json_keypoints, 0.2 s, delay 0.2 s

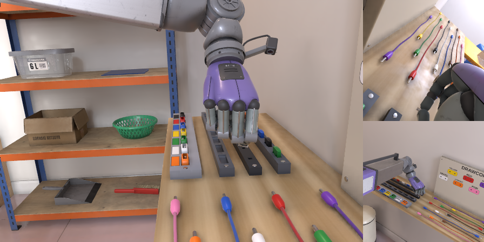R 733 173 46, 0 0 -100, 22 -98 0, 0, tips 18 40 104, 20 53 102, 7 34 79, -8 29 71, -17 31 64. Base. Camera 740 -242 212, -22 94 -28, 98 21 -5
{"arm": {"points": [733.8, 173.4, 166.4, 731.0, 183.0, 46.4, 735.4, 163.5, 46.4], "thumb": [17.7, 39.9, 104.0], "index": [20.2, 52.6, 102.3], "middle": [6.6, 33.6, 78.9], "ring": [-8.0, 29.5, 71.3], "little": [-17.2, 31.0, 63.6]}, "base": [0.0, 0.0, 0.000]}

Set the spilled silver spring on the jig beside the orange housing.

{"arm": {"points": [727.8, 190.2, 171.6, 720.6, 178.4, 51.9, 728.9, 160.5, 54.9], "thumb": [18.3, 41.8, 103.3], "index": [20.7, 51.0, 101.3], "middle": [6.6, 33.6, 78.7], "ring": [-8.3, 29.2, 70.6], "little": [-16.6, 31.2, 64.2]}, "base": [0.1, 0.0, 0.000]}
